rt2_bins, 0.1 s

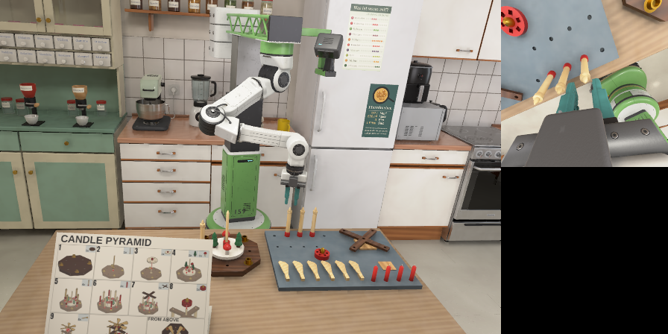R 669 -21 175, 0 0 -100, -46 -89 1, 25. Base. Camera 1909 -623 834, -88 30 -36, 30 95 6

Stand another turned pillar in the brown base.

0 128 128 125 128 128 128 188 128 128 128
